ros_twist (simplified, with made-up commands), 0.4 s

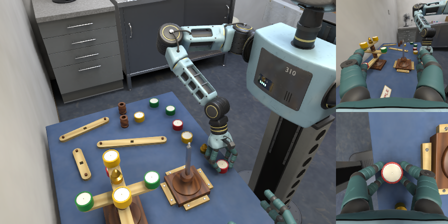R 314 6 23, 7 37 -93, 98 -18 0, 31, tips 19 -24 131, 19 24 131, -19 24 131, -19 -23 131. L 497 278 259, 16 -99 -7, -98 -15 -13, 112, tips 19 66 131, 19 -66 131, -19 -66 131, -19 66 131. Base. Camera 802 441 808, -39 -65 -65, -85 52 -1

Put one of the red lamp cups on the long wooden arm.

right_twist: {linear: {x: 0.001, y: 0.000, z: 0.011}, angular: {x: 0.00, y: 0.00, z: 0.00}}
right_gripper: {position: 0.011}
right_thumb: {thumb_x: 0.000, thumb_y: 0.082, thumb_z: -0.040}
right_index: {index_x: 0.000, index_y: -0.111, index_z: -0.069}
right_middle: {middle_x: 0.000, middle_y: -0.112, middle_z: -0.069}
right_ring: {ring_x: 0.000, ring_y: 0.111, ring_z: -0.069}
left_twist: {linear: {x: 0.000, y: 0.000, z: 0.000}, angular: {x: 0.00, y: 0.00, z: 0.00}}
left_gripper: {position: 0.112}
left_thumb: {thumb_x: 0.000, thumb_y: 0.000, thumb_z: 0.000}
left_index: {index_x: 0.000, index_y: 0.000, index_z: 0.000}
left_middle: {middle_x: 0.000, middle_y: 0.000, middle_z: 0.000}
left_ring: {ring_x: 0.000, ring_y: 0.000, ring_z: 0.000}
cmd_vel: {linear: {x: 0.000, y: 0.000}, angular: {z: 0.000}}
